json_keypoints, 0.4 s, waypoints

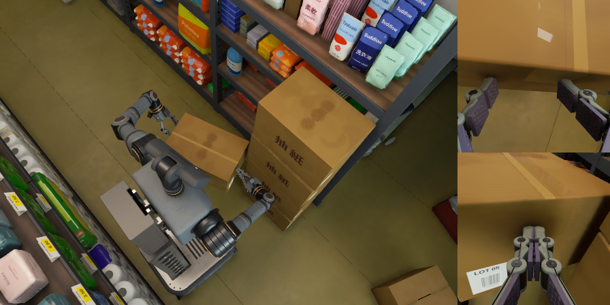R 428 69 549, 3 97 -24, 99 -1 11, 0. L 302 483 545, 8 -66 -75, -85 -44 30, 84. Camera -51 -390 2277, 27 31 -91, 77 -63 1
{"right": {"points": [424.1, -47.1, 577.6, 418.3, 69.4, 547.4, 438.2, 69.2, 549.6]}, "left": {"points": [292.9, 562.4, 635.0, 258.2, 460.6, 560.7, 346.1, 505.9, 529.9]}}

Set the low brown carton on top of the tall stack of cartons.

{"right": {"points": [421.3, -30.8, 619.0, 415.0, 86.3, 591.9, 434.9, 86.2, 593.9]}, "left": {"points": [298.0, 550.1, 673.7, 265.2, 447.0, 601.9, 350.7, 488.2, 572.5]}}
